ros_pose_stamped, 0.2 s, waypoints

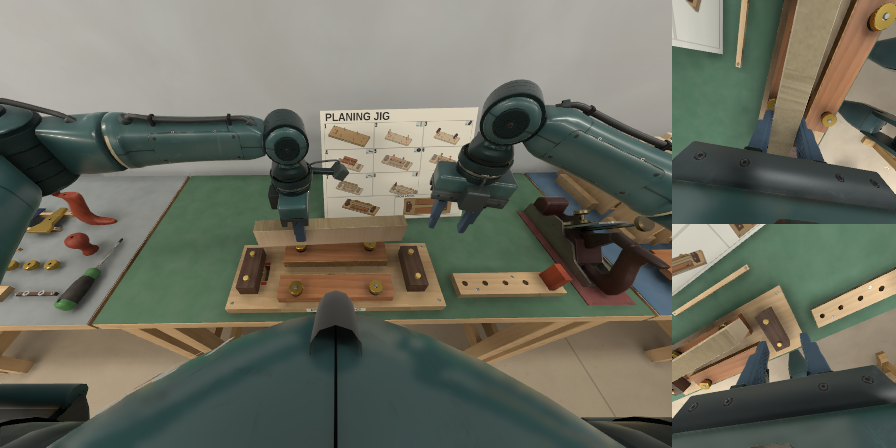R 397 -217 180, 1 0 -100, -23 -97 0, 44. L 416 75 138, 0 1 -100, -100 -7 0, 30. Base. Head 0 49. Camera 108 0 508, 66 0 -75, 0 -100 0
right_pose: {position: {x: 0.3965, y: -0.2174, z: 0.1805}, orientation: {x: -0.994, y: 0.114, z: -0.003, w: 0.001}}
right_gripper: {position: 0.0443}
left_pose: {position: {x: 0.4162, y: 0.0747, z: 0.1385}, orientation: {x: -0.730, y: 0.683, z: 0.002, w: 0.004}}
left_gripper: {position: 0.0297}
base: {forward: 0.0000, left: 0.0000, turn_left: 0.000}
head: {pan: -0.001, tilt: 0.851}

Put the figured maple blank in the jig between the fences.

right_pose: {position: {x: 0.3964, y: -0.2175, z: 0.1803}, orientation: {x: -0.994, y: 0.114, z: -0.003, w: 0.001}}
left_pose: {position: {x: 0.3911, y: 0.0315, z: 0.1315}, orientation: {x: -0.718, y: 0.696, z: -0.001, w: 0.001}}
left_gripper: {position: 0.0001}
base: {forward: 0.0002, left: 0.0001, turn_left: 0.000}
